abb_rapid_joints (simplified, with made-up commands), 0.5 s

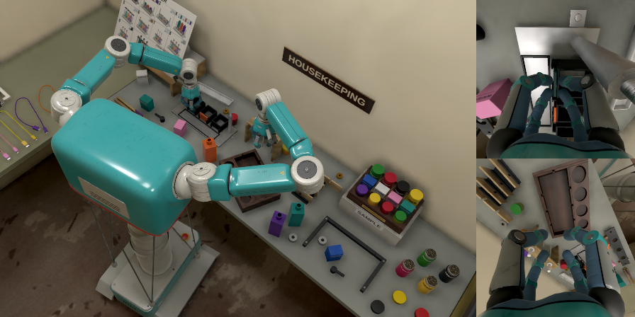R joints 82 86 -64 124 107 -93 -28, 363 -321 269, -1 -1 -100, 7 100 -1, 35, tips 0 -24 123, 24 0 123, 0 24 123, -24 0 123. L joints 88 30 -96 74 -82 67 94, 516 102 57, 0 -1 -100, 82 57 -1, 16, tips 0 15 122, 15 0 123, 0 -15 123, -15 0 122. Torso joints 437. Base. Camera -520 -675 1545, 50 25 -83, 50 -86 4
T_ROB_R: MoveAbsJ [82.2,85.6,-63.7,123.9,106.8,-92.8,-27.9], v10, fine, tool0;
T_ROB_R: g_MoveTo 34.7;
T_ROB_R: Set_thumb [0.0,-24.0,123.2];
T_ROB_R: Set_index [24.0,0.0,123.2];
T_ROB_R: Set_middle [0.0,24.1,123.2];
T_ROB_R: Set_ring [-24.0,0.0,123.2];
T_ROB_L: MoveAbsJ [87.6,29.8,-96.4,73.7,-82.3,66.5,93.9], v10, fine, tool0;
T_ROB_L: g_MoveTo 16.2;
T_ROB_L: Set_thumb [0.0,14.9,122.1];
T_ROB_L: Set_index [14.9,0.0,122.8];
T_ROB_L: Set_middle [0.0,-14.7,123.2];
T_ROB_L: Set_ring [-15.3,0.0,122.2];
Set_torso [436.8];
Set_base [0.0,0.0,0.0];

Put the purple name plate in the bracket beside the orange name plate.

T_ROB_R: g_MoveTo 34.9;
T_ROB_R: Set_thumb [0.0,-24.1,123.2];
T_ROB_R: Set_index [24.5,0.0,123.5];
T_ROB_R: Set_middle [0.0,24.5,123.5];
T_ROB_R: Set_ring [-24.5,0.0,123.5];
T_ROB_L: MoveAbsJ [90.7,33.3,-95.1,78.4,-80.7,69.0,95.3], v80, fine, tool0;
T_ROB_L: g_MoveTo 18.9;
T_ROB_L: Set_thumb [0.0,15.7,123.1];
T_ROB_L: Set_index [16.0,0.0,122.8];
T_ROB_L: Set_middle [0.0,-15.8,123.2];
T_ROB_L: Set_ring [-15.9,0.0,122.3];
